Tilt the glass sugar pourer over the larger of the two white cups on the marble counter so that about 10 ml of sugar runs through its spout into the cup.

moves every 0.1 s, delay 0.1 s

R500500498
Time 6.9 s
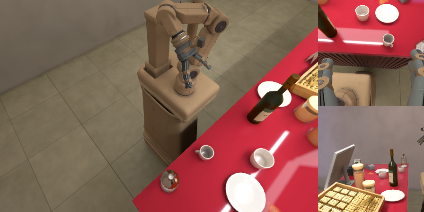C558 R539613352552568449433496426106t500437622i510562623m490562623e556592399

R499501497
R498502495
R495505492499501499500
R491508488499502498500
R486512482498503498500
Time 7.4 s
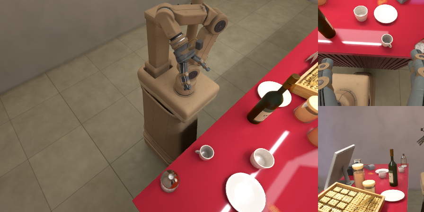C558 R537614350552567448432496427106t500437622i510562623m490562623e555591399

R481517475497504498500
R477522469496504497500
R474524466496505496500
R473525465496505497500
R474526465495505497500
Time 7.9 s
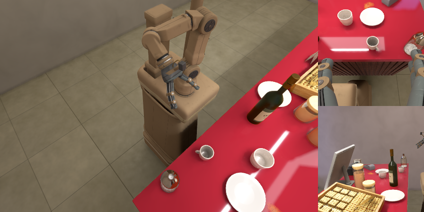C558 R525625335553560441427497431106t500437622i510562623m490562623e543588395

R475526465495505497500
R475527465496506497500
R476527465496506497500
R477528464495506497500
R479529464495506497500
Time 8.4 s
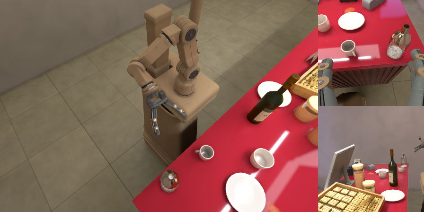C558 R512640315552551432421498438106t500437622i510562623m490562623e525590383

R481530464495506496500
R485530466494506496500
R489529468494506496500
R494526472495506497500
R498522478496506497500
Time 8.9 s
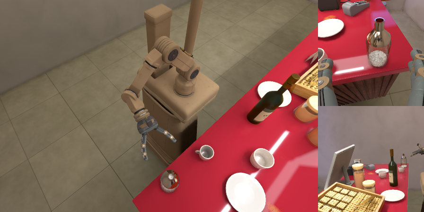C558 R504656297549540422416500446106t500437622i510562623m490562623e510600369

R501516485497505498500
R503510491497503499500
R503506495
hold
hold
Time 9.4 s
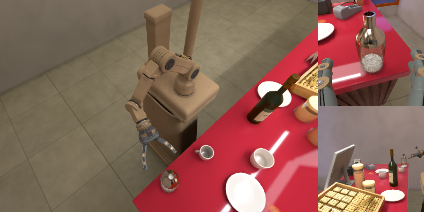C558 R504662291546534418413500451106t500437622i510562623m490562623e507606363

hold
hold
hold
R501500498
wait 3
R502502497t500506500i500494500m500494500
R504505494t500510500i500491500m500491500
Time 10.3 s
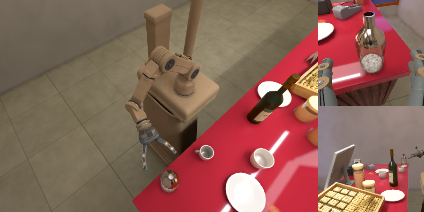C558 R505662291546534418413500451106t500437622i510562623m490562623e507606363

R506510490t500509503i500494502m500494502
R508513486t500499499i500500499m500500499
R510517481t500501499i500497499m500497499
R512520478t500500498i500498499m500498499
R512519477t500503499i500497499m500497499
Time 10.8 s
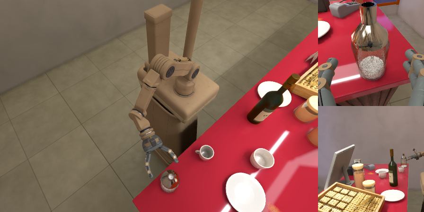C558 R509669283546534418413500451095t500444623i510554623m490554623e507610358

R512516478t500510501i500492501m500492501
R511513480t500523502i500482502m500482502
R509510483t500501500i500498500m500498500
R506506488t500493499i500506499m500506499
R504504493t500487498
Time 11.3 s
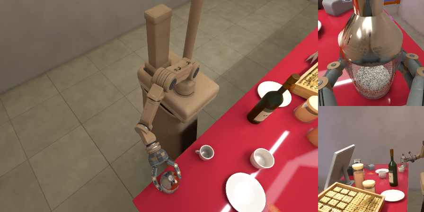C558 R514677273546534418413500451074t500456624i510544624m490544624e509618350

Rt500494499
R502500499
R501500499
hold
Rt500505500i500497500m500497500
Rt500507500i500495500m500495500
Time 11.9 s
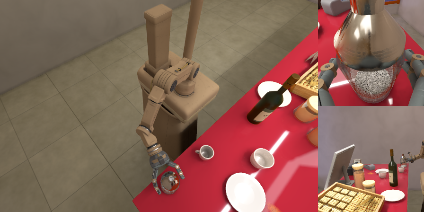C558 R515677272546534418413500451091t500447622i510552623m490552623e509619349

Rt500505500i500495500m500495500
Ri500495500m500495500
Rt500501500i500495500m500495500
Ri500495500m500495500
Rt500502500i500495500m500495500
Rt500503500i500495500m500495500
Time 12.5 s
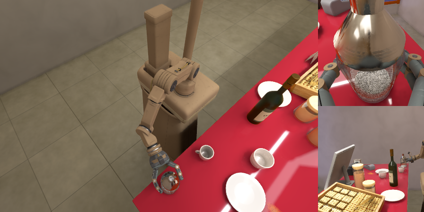C558 R515677272546534418413500451077t500453622i510544623m490544623e509619349

Rt500504500i500495500m500495500
Rt500504500i500495500m500495500
Rt500504500i500495500m500495500
Rt500499500i500495500m500499500
Rt500512500i500491500m500491500
Rt500526497i500482498m500481498
Rt500537492i500474495m500473495
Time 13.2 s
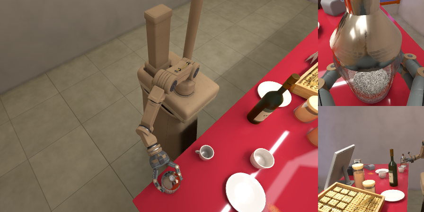C558 R515677272546534418413500451067t500456622i510537623m490538623e509619349

hold
Rt500536491i500471494m500471494
Rm500470494
hold
R501499499
R501496500
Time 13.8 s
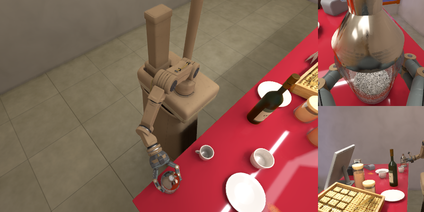C558 R515677272546534418413500451063t500460622i510537623m490537623e509619349

R501490500
R503481501500500499500
R507473502501499498500
R514469504504498494500
R522468506506497489500
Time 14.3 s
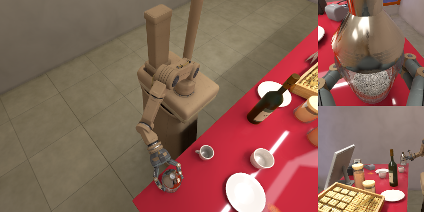C558 R516669272547534418413501451063t500460622i510537623m490537623e511614351

R527473508508497485500
R530481510509496484500
R533486510509496484500
R536489511510496484500
R538492512510496484500
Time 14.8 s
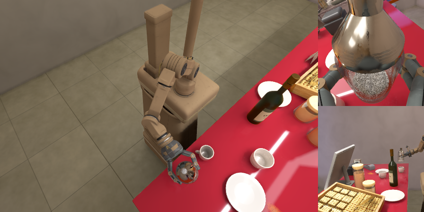C558 R531656278560533427420531449063t500460622i510537623m490538623e518605356

R540494513510496484500
R543496513511496484500
R545498514511496484500
R546499515511496484500
R547500515511496485500
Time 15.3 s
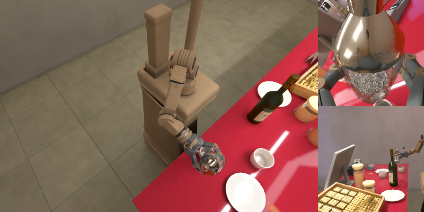C558 R554653286573527437437563454063t500460622i510537623m490538623e525601357

R549502515511497485500
R550503516511497485500
R550503516512496485500
R550503516512496485500
R549504516512497485500
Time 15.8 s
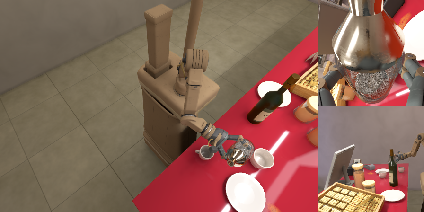C558 R581654295583518447461586468063t500460622i510537623m490538623e536600356

R549505516512497485500
R548505516512497486500
R546505515513497486500
R544504514513497486500
R542504513513498486500
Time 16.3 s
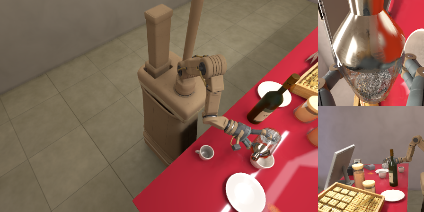C558 R608656305589506454488599488063t500460622i510537623m490538623e550605353

R538504512513499486500
R535503511513499486500
R529502508512499487500
R523501506512499488500
R516500504510499490500
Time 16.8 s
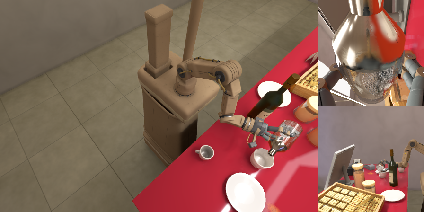C558 R629657312590493457513598513063t500460622i510537623m490538623e565612354

R510499502508499492500
R505499501505500494500
R502499500503500497500
hold
hold
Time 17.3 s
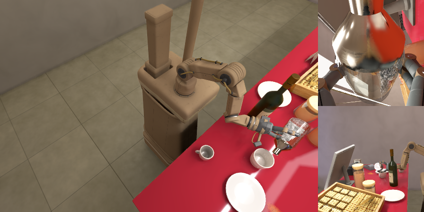C558 R634657313589487456526593526063t500460622i510537623m490538623e569615355

hold
hold
hold
R498500499
hold
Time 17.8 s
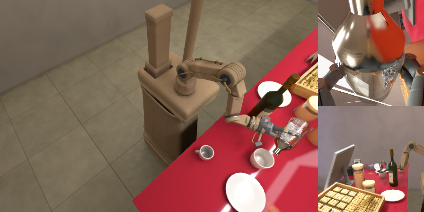C558 R634657313589488457526593526063t500460622i510537623m490538623e569615355

hold
hold
hold
hold
hold
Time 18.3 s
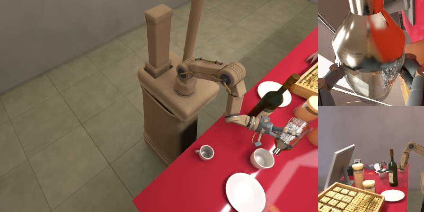C558 R634657313589487457526593526063t500460622i510537623m490538623e569615354

R497498499502500497500
R495496499505500495500
R493495499509500492500
R492493497511500488500
R491492495512500487500
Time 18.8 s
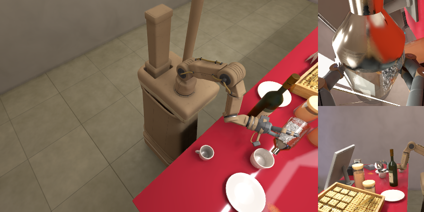C558 R632655313588485455532589533063t500460622i510537623m490538623e569615354

R491493494513500487500
R491493493513500487500
R491493492512500487500
R491493491512500487500
R491493491512500487500
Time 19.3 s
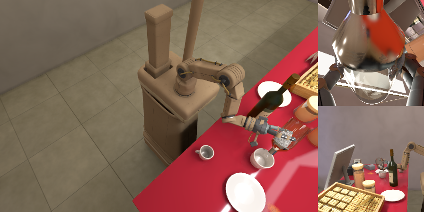C558 R628651310583475451552567553063t500460622i510537623m490538623e568616353

R492494493511501489500
R493495494509501491500
R495496495506500493500
R496497496504500496500
R499499498501500500500
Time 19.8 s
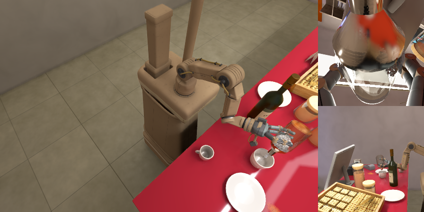C558 R624648306578469445563545563063t500460622i510537623m490538623e568616353

R501501501497500503500
R503503503494500506500
R505504505492500508500
R506505506490500510500
R507506507489500512500
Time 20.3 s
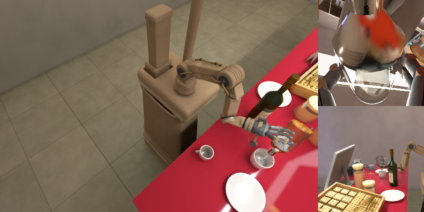C558 R626649308580471447560554560063t500460622i510537623m490538623e568616353

R507507507488500513500
R507507507488500513500
R507506507488500513500
R506506506488500513500
R505506505488499512500
